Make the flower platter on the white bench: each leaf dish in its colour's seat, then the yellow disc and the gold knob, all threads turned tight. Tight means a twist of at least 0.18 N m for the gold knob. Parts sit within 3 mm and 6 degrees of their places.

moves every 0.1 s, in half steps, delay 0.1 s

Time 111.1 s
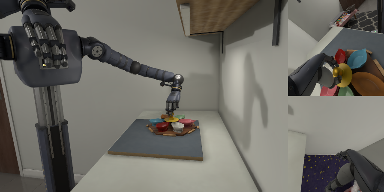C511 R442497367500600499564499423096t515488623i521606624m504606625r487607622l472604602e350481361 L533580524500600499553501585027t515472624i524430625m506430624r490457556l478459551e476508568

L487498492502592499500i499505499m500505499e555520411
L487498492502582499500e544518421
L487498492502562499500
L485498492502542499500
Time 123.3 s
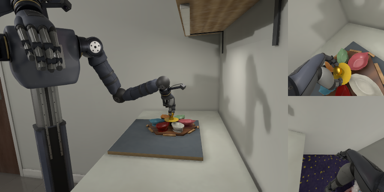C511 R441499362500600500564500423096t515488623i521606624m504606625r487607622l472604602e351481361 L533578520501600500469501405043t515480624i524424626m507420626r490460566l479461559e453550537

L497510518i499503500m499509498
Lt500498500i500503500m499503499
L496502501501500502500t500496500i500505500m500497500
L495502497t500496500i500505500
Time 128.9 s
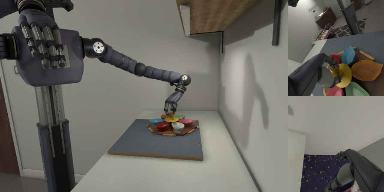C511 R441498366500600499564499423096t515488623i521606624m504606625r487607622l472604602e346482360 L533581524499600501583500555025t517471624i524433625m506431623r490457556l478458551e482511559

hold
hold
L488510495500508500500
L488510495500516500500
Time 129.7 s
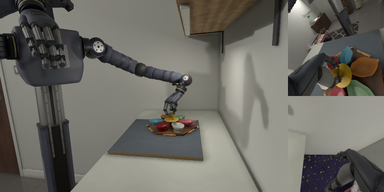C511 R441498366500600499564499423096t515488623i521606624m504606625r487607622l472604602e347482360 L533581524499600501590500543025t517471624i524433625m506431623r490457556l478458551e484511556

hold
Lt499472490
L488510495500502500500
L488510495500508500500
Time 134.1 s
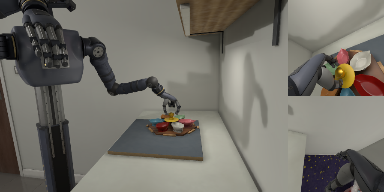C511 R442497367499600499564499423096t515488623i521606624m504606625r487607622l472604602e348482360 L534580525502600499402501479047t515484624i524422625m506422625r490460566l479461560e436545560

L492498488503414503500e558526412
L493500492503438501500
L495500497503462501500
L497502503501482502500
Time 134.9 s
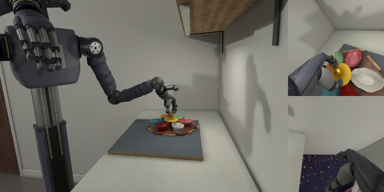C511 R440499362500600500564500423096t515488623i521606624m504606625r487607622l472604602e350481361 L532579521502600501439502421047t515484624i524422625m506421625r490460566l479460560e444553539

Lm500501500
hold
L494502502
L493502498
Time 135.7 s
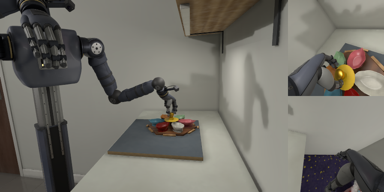C511 R441498366499600499564500423096t515488623i521606624m504606625r487607622l472604602e350481361 L533580525500600499440500420048t515485624i524422625m506422625r490460566l479460560e444553540

Lt500499500
hold
hold
hold
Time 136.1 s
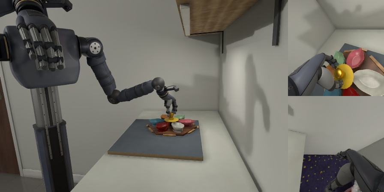C511 R441499363500600500564500423096t515488623i521606624m504606625r487607622l472604602e351481361 L533580524500600500439500420047t515484624i524422625m506422625r490460566l479460560e443553541

L500504513
L499504511
L498502507
L498502507500500500500
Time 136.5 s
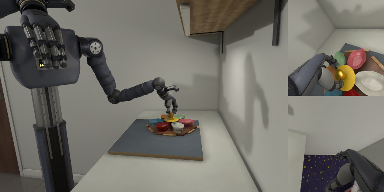C511 R442498366500600499564499423096t515488623i521606624m504606625r487607622l472604602e352480361 L534581526500600499439500420050t515487624i524422625m506422625r490460566l479460560e443552541

L498502507t499495500
Lt499494500
hold
Lt500493499
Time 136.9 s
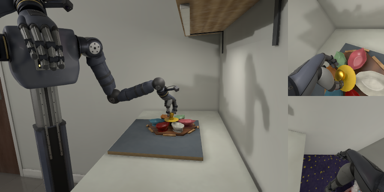C511 R441498364500600499564500423096t515488623i521606624m504606625r487607622l472604602e352480361 L534581526500600500439500420050t515488625i524422625m506422625r490460566l479460560e443552542

hold
Lt500493499
L497500499
L496498495t500492499
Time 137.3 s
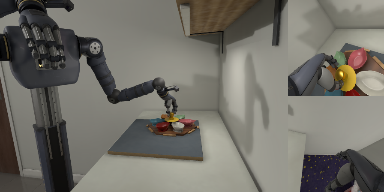C511 R441498365500600499564500423096t515488623i521606624m504606625r487607622l472604602e352480361 L534581527500600499439499420049t515487624i524422625m506422625r490460566l479460560e443552542

L497496490500502500500t500493500
L496496489
L496496489
L495498491t502497500
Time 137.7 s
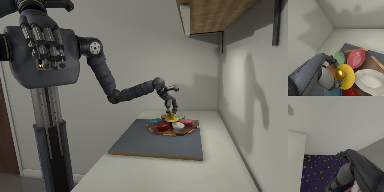C511 R441498365500600499564500423096t515488623i521606624m504606625r487607622l472604602e352480361 L533580526500600500439500421045t514482624i524422625m506422625r490460566l479460560e443552541

L496498495t502499500
Lt501502500
L496502501t500504500
Lt500504500
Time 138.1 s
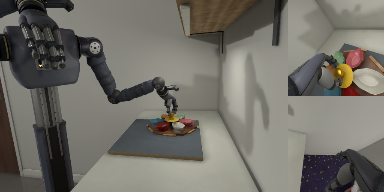C511 R441498365500600499564500423096t515488623i521606624m504606625r487607622l472604602e352480361 L533580524500600500439500421043t516480624i524422625m506422625r490460566l479460560e444552540

hold
Lt500502500
hold
L495500497
L496500493
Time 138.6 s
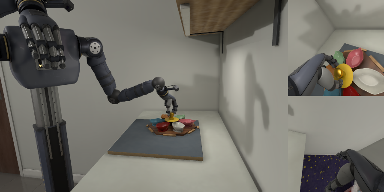C511 R441498365500600499564500423096t515488623i521606624m504606625r487607622l472604602e352480361 L533580524500600500439500421047t515484624i524422625m506422625r490460566l479460560e444552540

L496500493
hold
L496500499
hold
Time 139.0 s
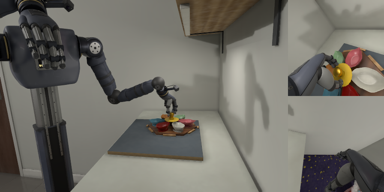C511 R441498365500600499564500423096t515488623i521606624m504606625r487607622l472604602e352480361 L533579522500600500439500421047t515484624i524422625m506422625r490460566l479460560e444553540

hold
L497502505502500499500t500496500i500504500m500504500
L498504507t500495500i500505500
L498506507t500495500i500505500m500505500
L497506505t500496500i500505500m500505500
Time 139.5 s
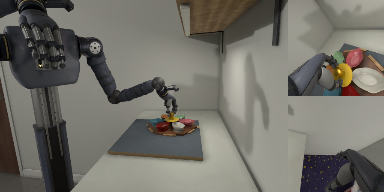C511 R441498365500600499564500423096t515488623i521606624m504606625r487607622l472604602e352480361 L533579523500600501439501421043t515483624i524424625m506424625r490460566l479460560e444553540

L497506503t500496500i500505500m500504500
L496506501i500505500m500505500
Lt500496500i500505500m500504500
L496504501t500496500i500505500m500504500
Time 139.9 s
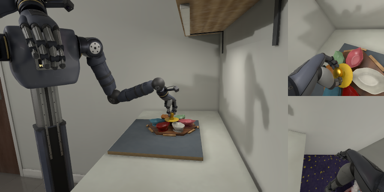C511 R441498365500600499564500423096t515488623i521606624m504606625r487607622l472604602e352480361 L533580524500600501439501421031t515477624i524431625m506431625r490460566l479460560e444553540

Lt500499500i500501500m500501500
Lt500494499i499502499m500502499r500500499l500500499
Lt500489497i499505498m500505498r500500497l500500497
Lt501486496i499507498m500506497
Lt501484496i499508498m500508497r500500497l501500497
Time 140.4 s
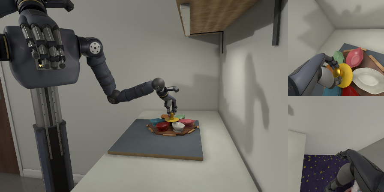C511 R441498365500600499564500423096t515488623i521606624m504606625r487607622l472604602e352480361 L533581524500600501439501421027t515475624i524433625m506432625r490460564l479460558e443553540

L498504501t502476493i498513497m499512496r500500497
L498506501t502474491i498513496l501500498
L496506501500508500500t502473491i498514496m500513496r500500497l500500498
L496508501500520500500i498514496l500500498
L496510501498532501500m500513495r500499497l500500498
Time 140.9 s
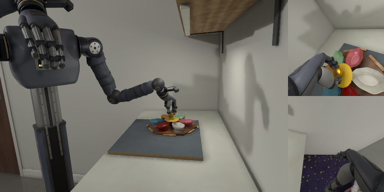C511 R441498365500600499564500423096t515488623i521606624m504606625r487607622l472604602e352480361 L533581523500600501437501422025t515474624i524433625m506433625r490460560l479460555e443553541

L496512501498540501500e505488528
L496512501500544500500l500499498e505484534
L496512501501544502500
L497512503499536503500r499499499
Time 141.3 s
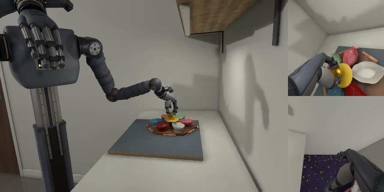C511 R441498365500600499564500423096t515488623i521606624m504606625r487607622l472604602e352480361 L533581523501600501422501438025t515474624i524433625m506433625r491459558l479460553e440550549

L496512501498526501500
L496512501500514500500
Lr500499499l500499499
L498512501499502503500
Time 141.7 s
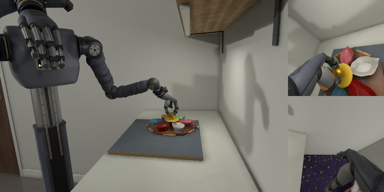C511 R441498365500600499564500423096t515488623i521606624m504606625r487607622l472604602e352480361 L533581523501600501410501457025t516474624i524433625m506434624r490459557l479459552e438548555

hold
hold
L496512501500512500500
L496512501500524500500
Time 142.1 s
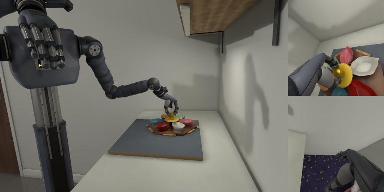C511 R441498365500600499564499423096t515488623i521606624m504606625r487607622l472604602e352480361 L533581523500600500409500458025t516474624i524433625m506434624r490458556l478458551e438548555

L496512501501534502500t500473491m500512496r500499500
L496512501501540502500
L496512501499536503500
L496512501498530501500
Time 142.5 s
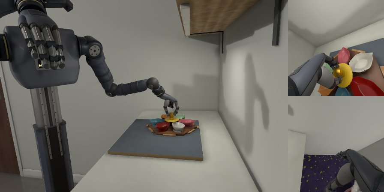C511 R441498365500600499564499423096t515488623i521606624m504606625r487607622l472604602e352480361 L533581523501600501402501479025t517474624i523433625m506434625r490457556l478458551e436544561

Lt497473491
L496512501501508502500
hold
hold
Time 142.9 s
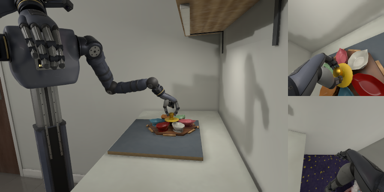C511 R441498365500600499564499423096t515488623i521606624m504606625r487607622l472604602e352480361 L533581523501600501400501491025t518474624i523433625m506434625r490457556l478458551e436541565

L496512501498510501500
L496512501498520501500t495473491
L496512501501530502500
L496512501501536502500e532472521
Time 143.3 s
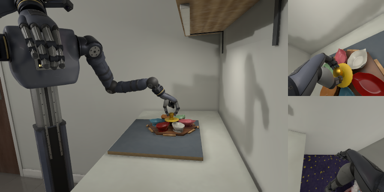C511 R441498365500600499564500423096t515488623i521606624m504606625r487607622l472604602e352480361 L533581523501600500400501496025t518474624i523433625m506434625r490457556l478458551e436540566

L496512501500532500500e531472519
L496512501500526500500t493473491e530482509
hold
hold
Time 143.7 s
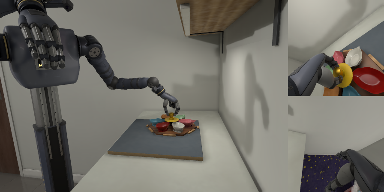C511 R441498365500600499564499423096t515488623i521606624m504606625r487607622l472604602e352480361 L533581523501600501402501519025t519474624i523433625m505435624r490457556l478458551e437534572

L496512501t491473490
hold
L496512501499506503500
L496512501499512503500
L496512501500520500500t490473490
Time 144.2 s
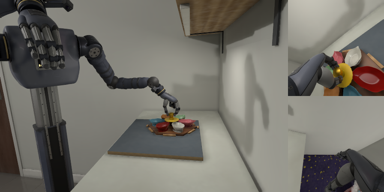C511 R441498365500600499564500423096t515488623i521606624m504606625r487607622l472604602e352480361 L533581523500600500402500521025t519474624i523433625m505435624r490457556l478458551e437533573

L496512501500524500500
L496512501501524502500
L496512501501516502500t489473490m501510496
hold
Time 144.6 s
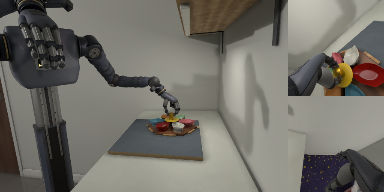C511 R441498365500600499564499423096t515488623i521606624m504606625r487607622l472604602e352480361 L533581524501600500405500532025t516474624i523433625m505435624r490457556l478458551e439530576

hold
L496508499500500500500t495480494i500512497m500506498
L496506499501496502500t498493498i500504499m500502499
L496504499499494503500t500501500i500499500m500499500
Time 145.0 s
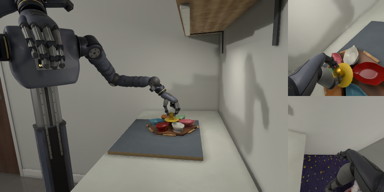C511 R441498365500600499564499423096t515488623i521606624m504606625r487607622l472604602e352480361 L533581524501600501406500535025t515474624i523433625m506436624r490457556l478458551e439529576

L496502499500494500500t500502500i499498500m500498500
L496500499500492500500t500503500i499497500m500497500
L496498499500492500500t500503500i500496500m500496500
Lt500510500i500490500m500488501r500502503l500501504
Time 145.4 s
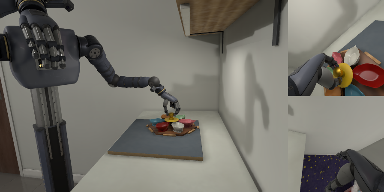C511 R441498365500600499564500423096t515488623i521606624m504606625r487607622l472604602e352480361 L533581524500600501405500530030t515477624i523431625m506433624r490457556l478458551e438531575

Lt500508500i501492500r500502506l500501503
Lr500501504l501502505
Lr500500502l500500503
L496498501t500503500i500497500m501497500r500500502l500500503
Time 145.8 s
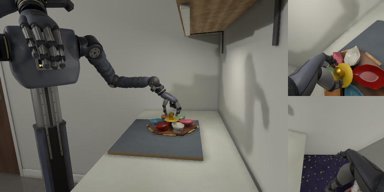C511 R441498365500600499564500423096t515488623i521606624m504606625r487607622l472604602e352480361 L533581523500600501404500527049t515485624i523421625m506422625r490459561l478460554e438531575

L496486501t500511500i500489500m501489500l500500503
L494470502t500514500i500485500m500485500r500500502l500500502
L491448505m500488500r500500502
L484428509t500506500r500500502l501500501
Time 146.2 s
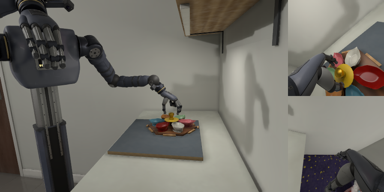C511 R441498365500600499564500423096t515488623i521606624m504606625r487607622l472604602e352480361 L533578523500600501404500527068t515495624i524411626m506411625r490459563l478460558e438531575

L470416516r500500502
L456412521
L449410525498500501500r500501501l500501501
L449410525
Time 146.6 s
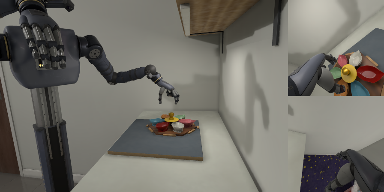C511 R442498365500600499564500423096t515488623i521606624m504606625r487607622l472604602e352480361 L529563526501600501404500527080t515501624i524406625m506406625r490459565l479460559e435526580

L460432519499500503500
L475458512
L487482506
hold
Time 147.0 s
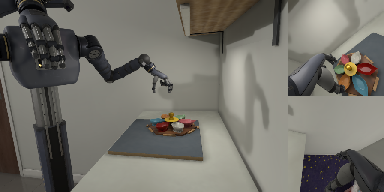C511 R441498365500600499564500423096t515488623i521606624m504606625r487607622l472604602e352480361 L521546530500600500404500527080t515501624i524406625m506406625r490460566l479461560e430524582

hold
hold
hold
hold
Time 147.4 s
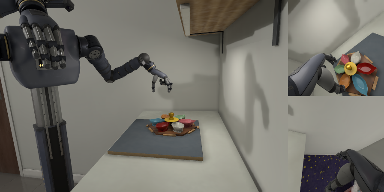C511 R441498365500600499564500423096t515488623i521606624m504606625r487607622l472604602e352480361 L520545531500600500404500527080t515501624i524406625m506406625r490460566l479461560e430523582

hold
hold
hold
hold
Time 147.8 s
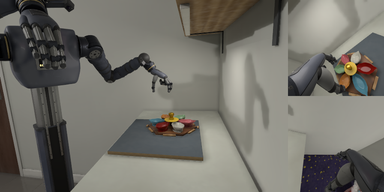C511 R442498365500600499564500423096t515488623i521606624m504606625r487607622l472604602e352480361 L520545531500600500404500527080t515501624i524406625m506406625r490460566l479461560e431523582

hold
hold
hold
hold
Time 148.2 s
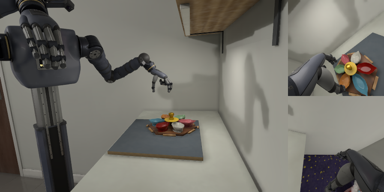C511 R441498365500600499564500423096t515488623i521606624m504606625r487607622l472604602e352480361 L520545531500600500404500527080t515501624i524406625m506406625r490460566l479461560e431523582

hold
hold
hold
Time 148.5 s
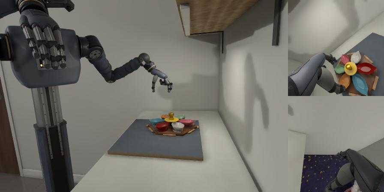C511 R441498365500600499564500423096t515488623i521606624m504606625r487607622l472604602e351481361 L520545531500600500404500527080t515501624i524406625m506406625r490460566l479461560e431523582

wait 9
L496500501
done
